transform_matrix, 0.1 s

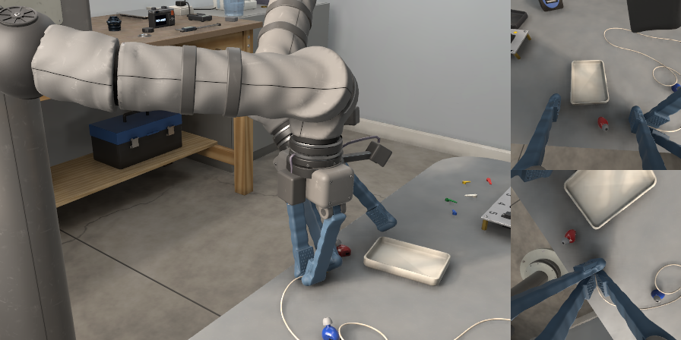R 651 35 832, 0 0 -100, 93 -37 0, 0. L 673 132 842, 67 -5 -74, -11 -99 -3, 124. Camera 973 -525 1251, -55 74 -39, 80 59 0
right matrix: 0.367 0.930 0.003 0.651 0.930 -0.367 -0.001 0.035 0.000 0.003 -1.000 0.832; gripper: 0.000
left matrix: 0.734 -0.114 0.670 0.673 -0.107 -0.993 -0.051 0.132 0.671 -0.034 -0.741 0.842; gripper: 0.124

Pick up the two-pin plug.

right matrix: 0.368 0.930 0.003 0.651 0.930 -0.368 -0.002 0.035 -0.001 0.003 -1.000 0.834
left matrix: 0.734 -0.105 0.671 0.660 -0.109 -0.993 -0.036 0.135 0.671 -0.046 -0.740 0.849
